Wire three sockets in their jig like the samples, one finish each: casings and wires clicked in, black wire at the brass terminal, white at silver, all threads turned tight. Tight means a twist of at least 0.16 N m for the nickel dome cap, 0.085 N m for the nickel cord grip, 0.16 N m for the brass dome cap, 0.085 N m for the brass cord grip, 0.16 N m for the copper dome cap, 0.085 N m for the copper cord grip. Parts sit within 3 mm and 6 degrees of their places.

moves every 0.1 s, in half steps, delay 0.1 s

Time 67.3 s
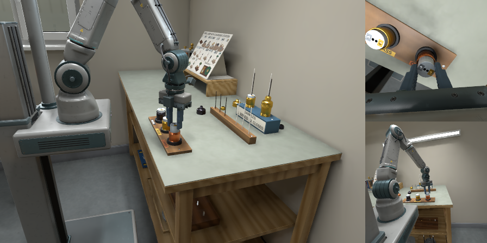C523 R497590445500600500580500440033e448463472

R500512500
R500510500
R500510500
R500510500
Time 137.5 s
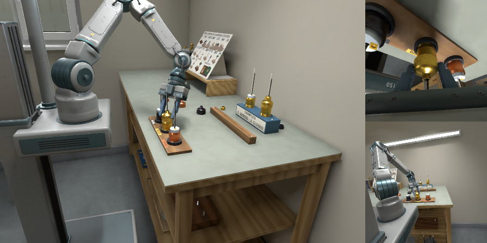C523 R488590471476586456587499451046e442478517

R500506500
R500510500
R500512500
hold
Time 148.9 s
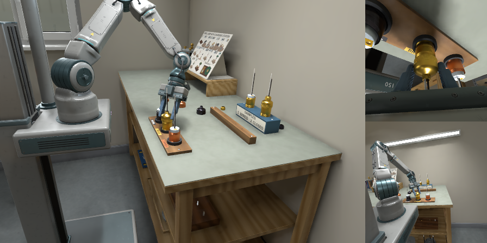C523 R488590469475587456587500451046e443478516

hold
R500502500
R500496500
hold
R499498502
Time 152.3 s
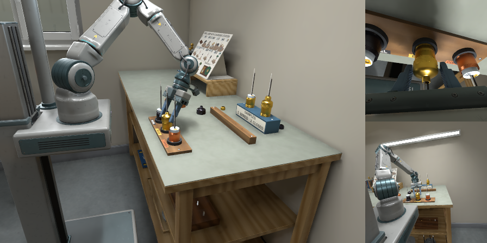C523 R488593469465587465571500430053e449482516

R498508499500544500500e530520503
R496510503500594500500e561536496
R496510503500616500500e572538484
R496512503499624502500
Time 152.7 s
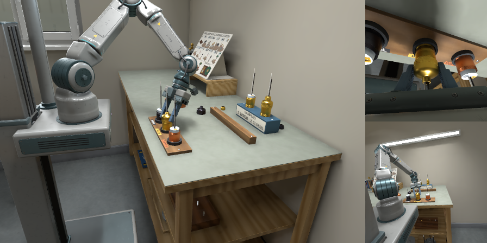C523 R488593469464587466569500428046e451483516

R498512504499624502500
R499512502499618502500e551518464
R502510501499600502500e536512471
R501506498499532502500e513508493
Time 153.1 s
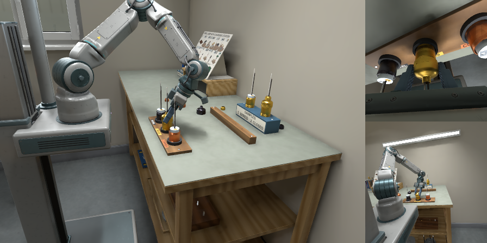C523 R488593471450587504493501400046e463487509

R498502495498456499510
R499500493498404499507
R499500493500386500500e455490537
R502498492500380500500
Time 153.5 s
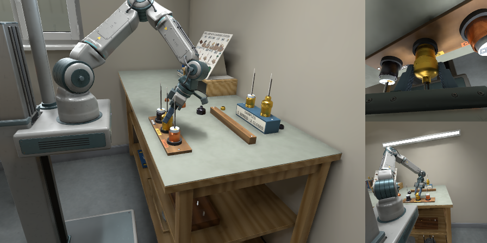C523 R488593470450587502497500400046e461486510

R501500494498382499500e435476533
R502500496501390498500
R503500499500410500483
R503504499500474500500e485498508
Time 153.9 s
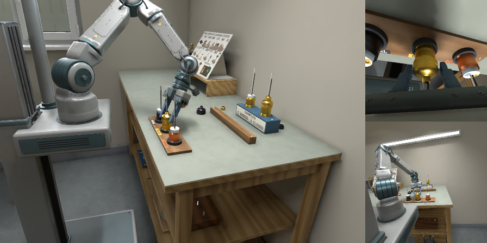C523 R488593469462587468565500424053e449482516

R499508502500544500500
R498510504500596500500
R498510504500616500500e573536482
R498510504500624500500e570534474
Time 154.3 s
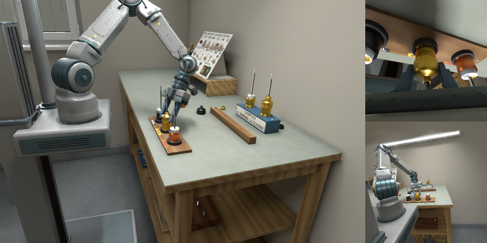C523 R488593469461587469562500422046e451483516

R500512504497624501500e563528468
R501510503499620502500e551518464
R504510502499600502500
R503506499499532502500
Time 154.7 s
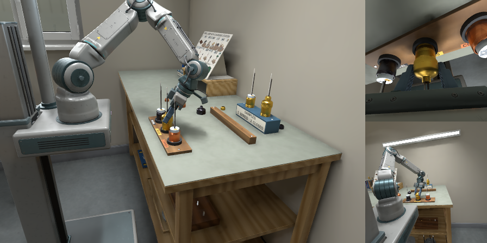C523 R487593471451587508484501401046e462487509

R501502494500458500510
R502500492498406499507e469498533
R501498494500386500500e453492541
R501496498500380500500
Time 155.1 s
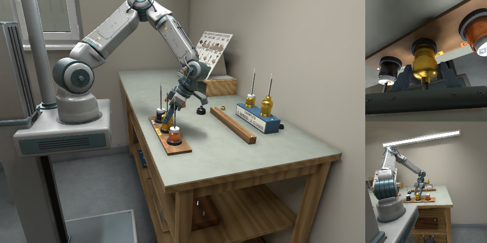C523 R487593470450587502497500400053e461487510

R502498496500380500500
R505500496500390500500e433472523
R503502499500410500483
R502504501500476500500
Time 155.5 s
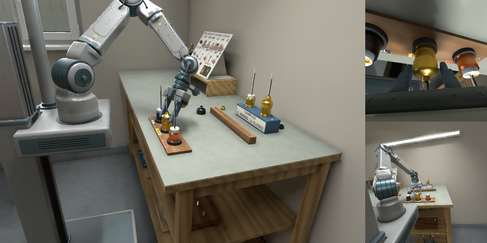C523 R488592469465587465571500430053e449482516

R499508502500544500500
R496510503500594500500e561534492
R498510504500616500500e572538484
R498512504500626500500e573534473
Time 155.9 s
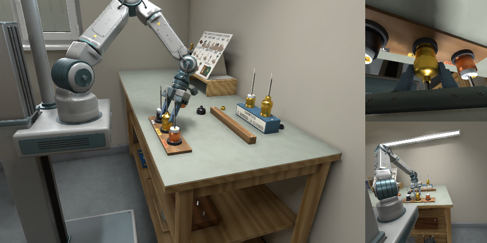C523 R488592469461587469562500422045e451483516

R500512504500626500500e564524466
R501512503499618502500e552516462
R502510501499600502500e538510468
R501506498499532502500e512506490
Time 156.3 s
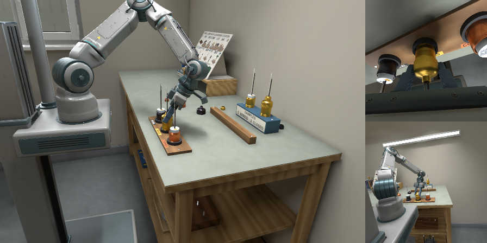C523 R487593471451587508484500401045e462487509

R501504494500458500510
R500500491500406500507
R501500494500386500500e455490537
R502496496500380500500
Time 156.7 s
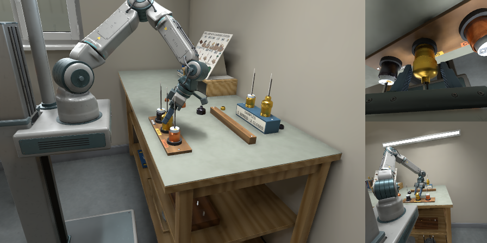C523 R487593470450587502497500400053e461487510

R501498498498380499500e434476535
R505500496500390500500
R504502497500410500483
R503504499500476500500e485498508
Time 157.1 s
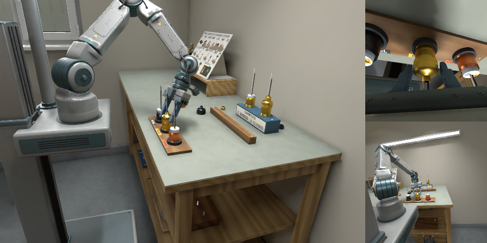C523 R488592469465587464571500430052e449482516

R499508502500544500500
R496510503500594500500
R498510504500616500500e572534480
R498512504500626500500e571534472
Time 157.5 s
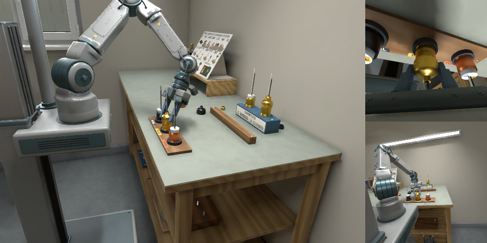C523 R488593469461587469562500422045e451483516

R500512504498626499500e563526468
R501512503499618502500e551518464
R502510501499600502500e538510468
R502506496499532502500e512506490
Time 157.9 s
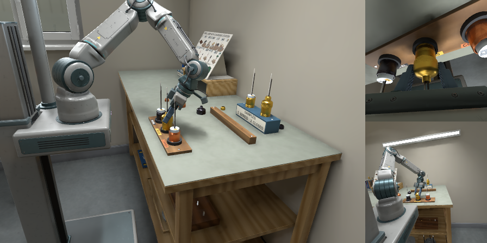C523 R487593471450587504493500400045e463487509

R501502494498458499510
R500500491498406499507e469496533
R500498496500386500500e454488539
R502498496500380500500
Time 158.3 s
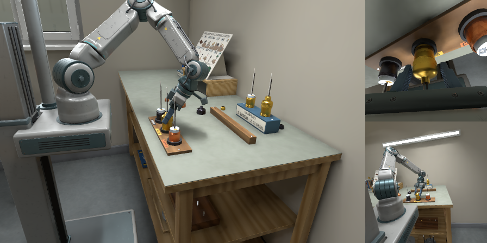C523 R487593470450587501497500400052e461487510

R504498497500380500500e434474530
R503498495500390500500
R503500499500406500500
R503500499500442500500
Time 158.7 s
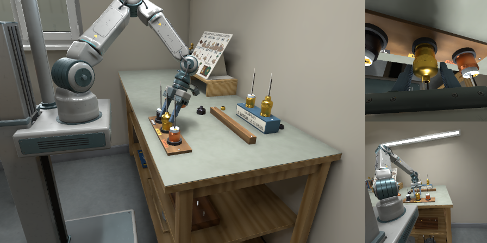C523 R488592469465587464571500430052e449482517

hold
hold
hold
hold
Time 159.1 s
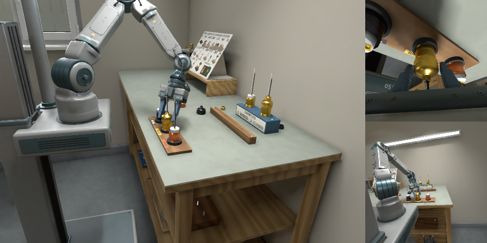C523 R488592469475587457587500451052e444479517

R499506502500534500483e520518506
R498510504500568500500
R496512503500598500500
R497514505500614500500e573536482
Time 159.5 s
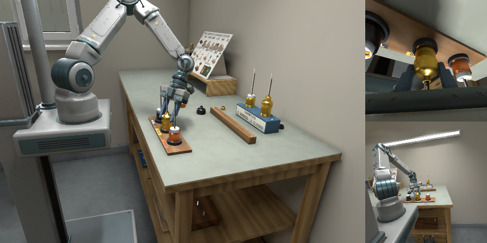C523 R488592469466587463574500433046e448482517

R497514505500622500500e570534474
R500514504500622500500e560526469
R500514504500616500500e551518464
R501512503500598500500e537510470
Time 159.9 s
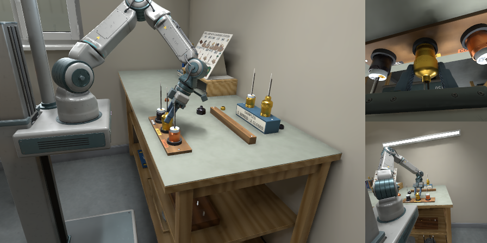C523 R487593470450587499503500400046e461487511

R500510500500530500500
R500506496500454500510
R499504493498402499507
R501502494498384499500e452490538
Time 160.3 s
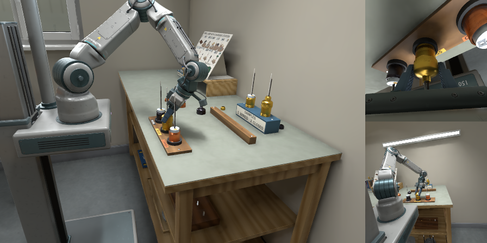C523 R488593471451587511478500402046e463487509

R502496496500378500500
R502498496500380500500e433474532
R502500496501390498500
R503500499500410500483
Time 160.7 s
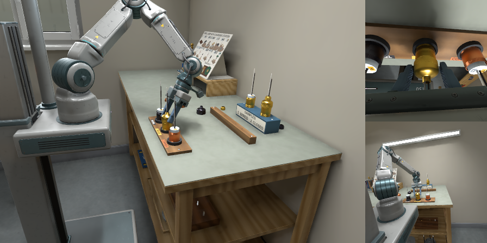C523 R488593470459587472557500418053e452484516

R502504501500474500500e485496508
R499508502500544500500
R496510503500596500500
R495510504500616500500e571536481
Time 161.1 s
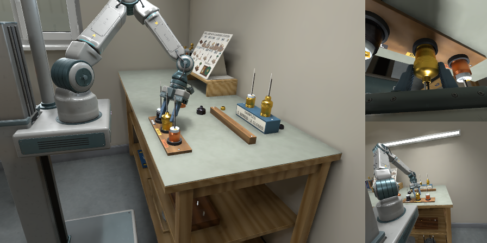C523 R488593469467587463575500434046e448482517

R497510505500624500500e568534475
R500510504499624502500e562528469
R500510504499618502500e551518464
R501510503499600502500e538510468
